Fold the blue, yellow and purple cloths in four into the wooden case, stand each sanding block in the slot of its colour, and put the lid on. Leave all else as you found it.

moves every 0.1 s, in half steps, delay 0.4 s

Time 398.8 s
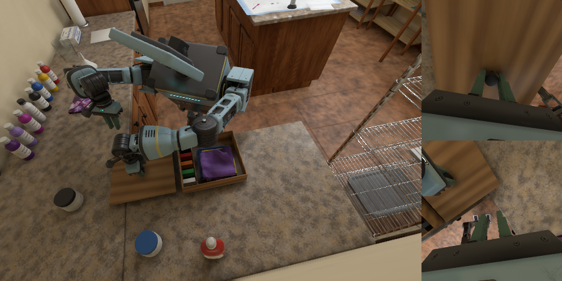C555 R384669390494598484401497515022e332643447 L410700350500600500480500598027e485650368

L538464506
L551476508
L556482509
L556484509
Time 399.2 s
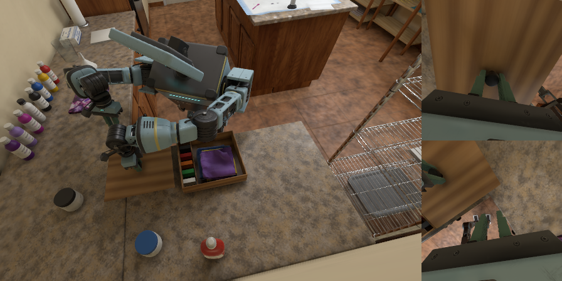C555 R383669390494598484401497515022e332643447 L412690351500600500481500598027e485645369

L556486512
L556488512e558488488
L554492510e557492490
L556494509e554496490
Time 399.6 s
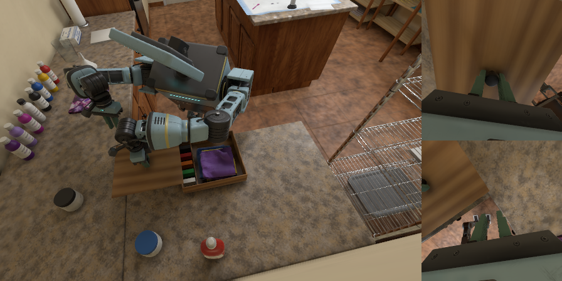C555 R384669390494598484401497515022e332643447 L423685353500600499481500598027e496642365

L557496510e558496493
L556498512e558496496
L556498512
L557496510
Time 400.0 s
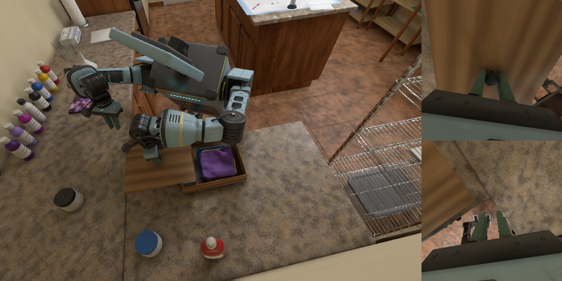C555 R384669390494598484401497515022e332643447 L435683355500600499481500598027e509640362

L557498510
L556498512
L554498510
L554498510
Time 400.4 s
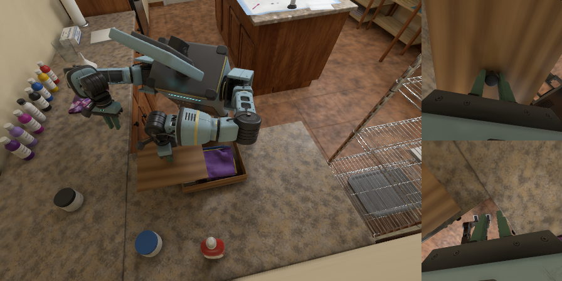C555 R384669390494598484401497515022e332643447 L448683357500600499481500598027e522640361

L556498512e554498510
L557498510
L557496510
L554498510
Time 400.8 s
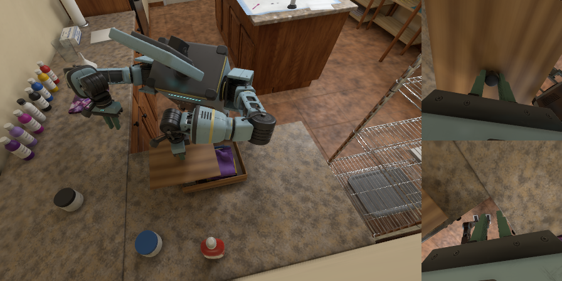C555 R384669390494598484401497515022e332643447 L460683360500600499481500598027e535641361

L554500510
L554504510
L552512511
L546520509
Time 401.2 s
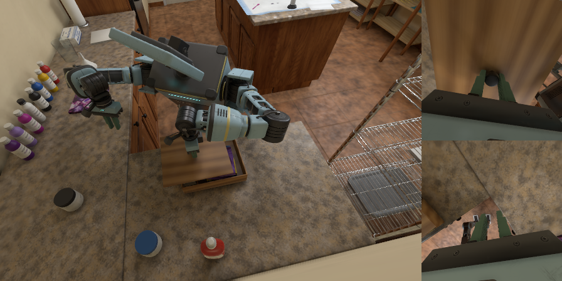C555 R384669390494598484401497515022e332643447 L473683362500600499481500598027e547642364

L528524506
L509524502e512508504
L500514500e502500501
hold
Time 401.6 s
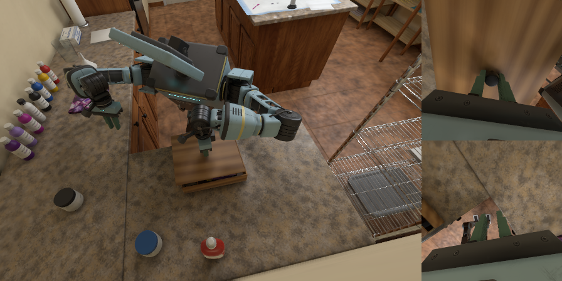C555 R384669390494598484401497515022e332643447 L485685364500600499481501598027e559645367

hold
hold
L500500500500502500500
L500502503
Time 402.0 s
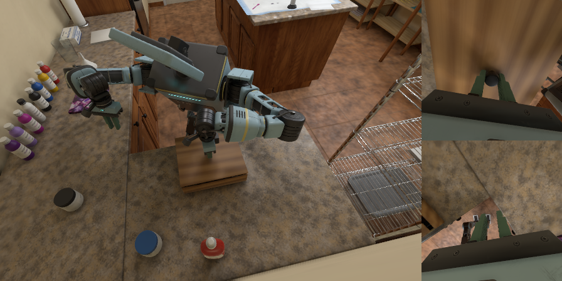C555 R383669390494598484401497515022e332643447 L487689365500600500481500598027e563647368

L500504503
L502506501
L500508500
L500508500
L500506500
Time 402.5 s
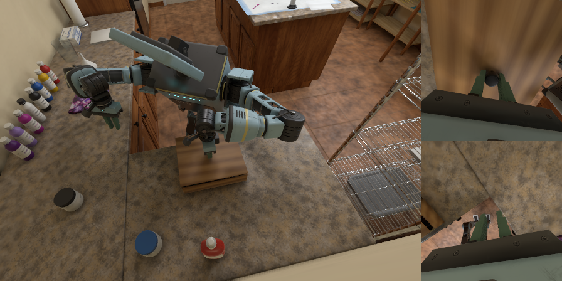C555 R384669390494598484401497515022e332643447 L487690365500600500481500598027e563647368

L500506500
L500508500
L502508501
L502506501
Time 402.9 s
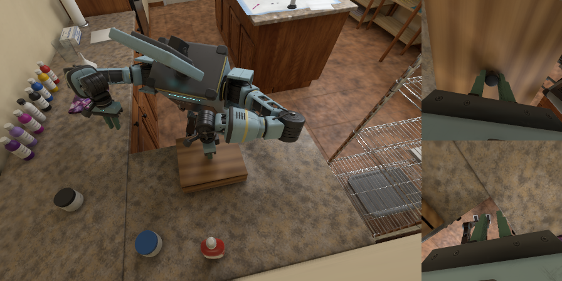C555 R384669390494598484401497515022e332643447 L487692365500600500481500598027e563649368

L499506502
L499508502
L500510500
L500514500
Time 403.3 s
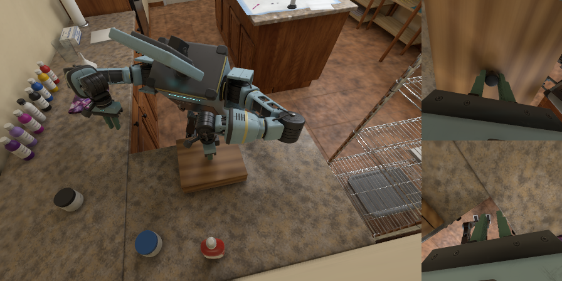C555 R384669390494598484401497515022e332643447 L487694365500600499482501598027e563649368

L500498500
hold
hold
hold
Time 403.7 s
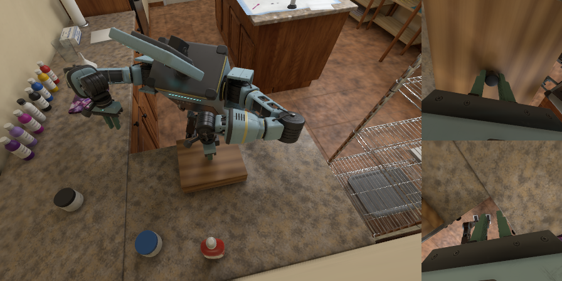C555 R384669390494598484401497515022e332643447 L487694365500600499481501598027e563650368

hold
hold
L499498502502500501500
L499498504
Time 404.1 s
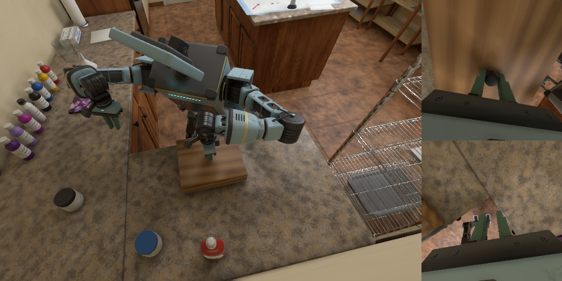C555 R384669390494598484401497515022e332643447 L487694365500600499481501598027e563650368

hold
L499500502
L500502500
L500502500
L500504500
L500504500
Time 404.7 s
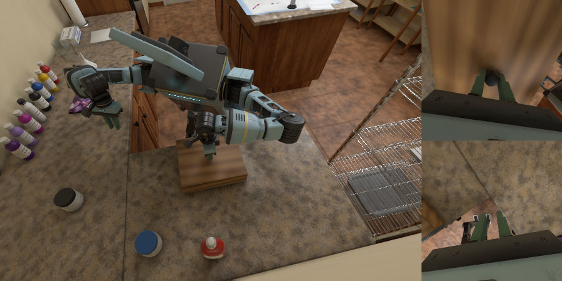C555 R384669390494598484401497515022e332643447 L487694365500600500481500598027e563650368

L500504500
L500506500
hold
hold
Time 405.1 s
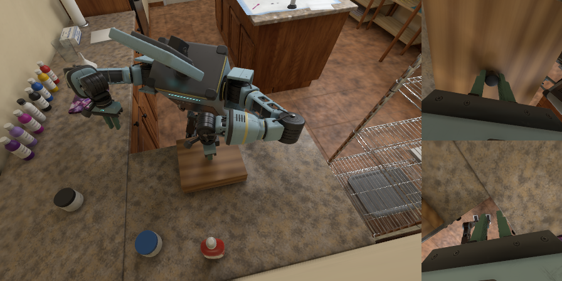C555 R384669390494598484401497515022e332643447 L487695365499600501481499598027e564651368

hold
hold
hold
L499504502498500499528
L499502502
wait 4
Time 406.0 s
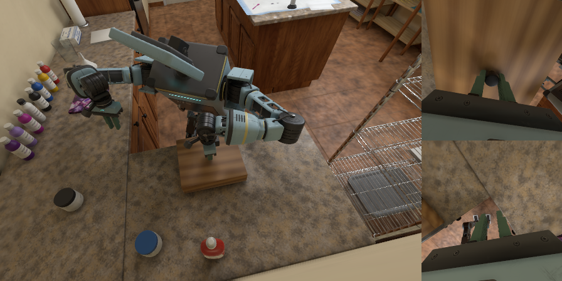C555 R384669390494598484401497515022e332643447 L487695365500600500481500598031e563651368

hold
L501484498
L503464500
L506446502
L511434506502500501500
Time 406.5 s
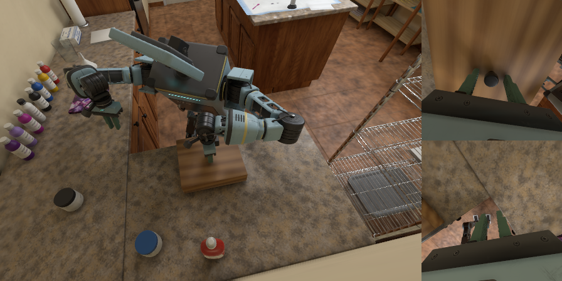C555 R384669390494598484401497515022e332643447 L487696366500600500481500598055e563651368

L529440514500498503500
L549454521499494504500e545486533
L560466527499494504500e555494540
L562472531500494503500e558502543
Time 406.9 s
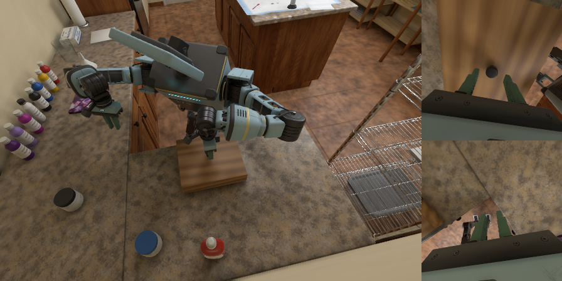C555 R384669390494598484401497515022e332643447 L488687366500600500481500598055e563648369

L563478532500494503500
L565482530498494503500
L566490532498494503500
L568496533500494503500
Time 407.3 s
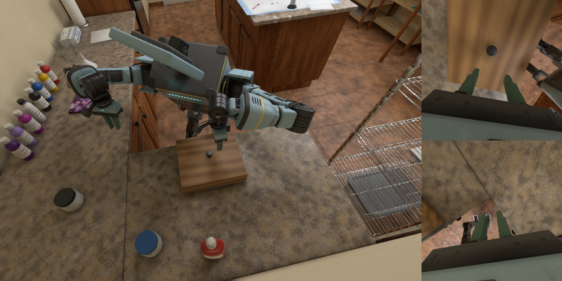C555 R384669390494598484401497515022e332643447 L501676372496600500477499597055e575645377

L568498533500494503500
L566498532499496502500
L566498532498496503500
L562498531499494504500
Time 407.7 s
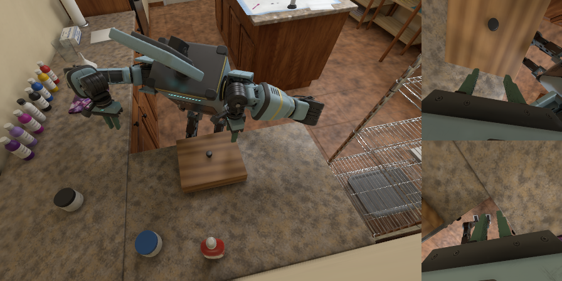C555 R384669390494598484401497515022e332643447 L513673378493600498473500596055e585649386

L542498521
L520500510
L511500506
L511500506500498500500
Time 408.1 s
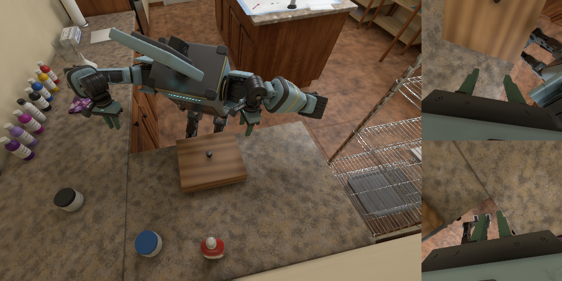C555 R384669390494598484401497515022e332643447 L528673385490599496469501595055e597656400

L512500504
L512500504
L511498506
L511500506
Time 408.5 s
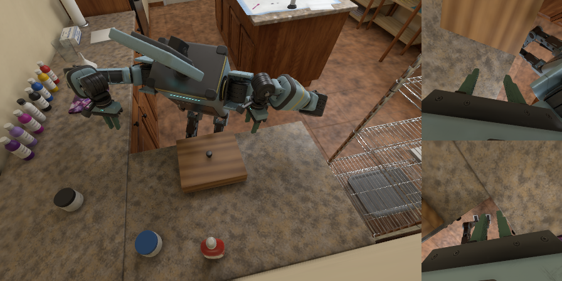C555 R383669390494598484401497515022e332643447 L533673388490599497468500595055e601661406

L511502506500498503500e506508522
L512500507e508506526
Re500498503 L512500507e509492532
L526500512500498500500e517488565
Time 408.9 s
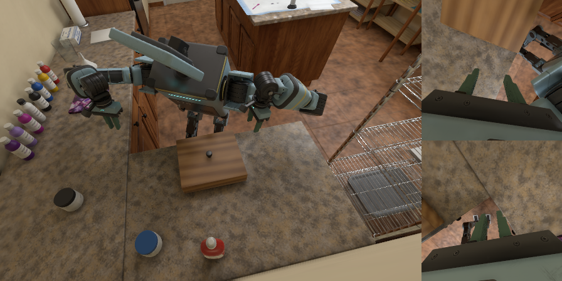C555 R384669390494598484401497515022e332643447 L536673389490599496468500595055e602662409

L549498524499496502500e526482616
L563492532499494502500e524474642
L556492529497496500500e510470627
L529498514499498502500e501484573
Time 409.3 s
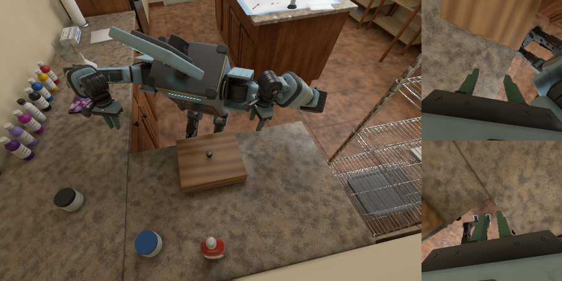C555 R384669390494598484401497515022e332642447 L539673390488599496467499594055e604663414

L509500502e501498526
hold
hold
hold
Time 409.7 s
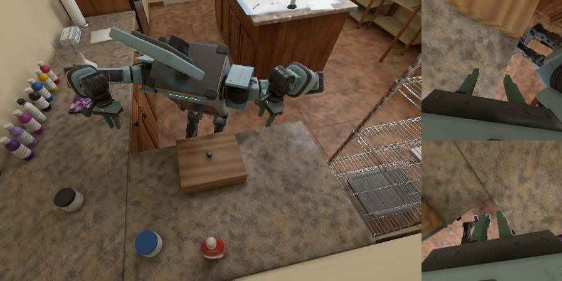C555 R384669390494598483401497515022e332643447 L550672396487599495464500593055e607659438

hold
hold
hold
hold
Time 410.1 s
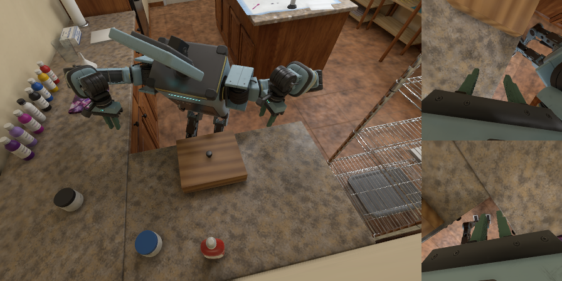C555 R384669390494598484401497515022e332643447 L550672396487599495464500593055e607658441

hold
hold
hold
hold
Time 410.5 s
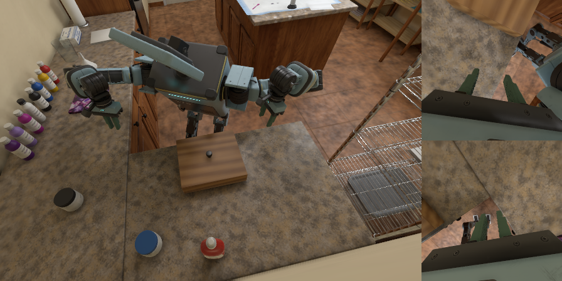C555 R384669390494598484401497515022e332643447 L550672396487599495464500593055e607658441

hold
hold
hold
hold
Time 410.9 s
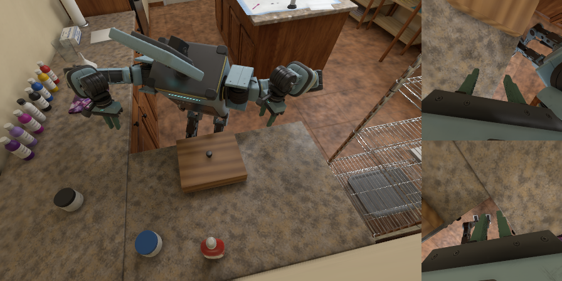C555 R384669390494598484401497515022e332643447 L550672396487599495464500593055e607658441

done
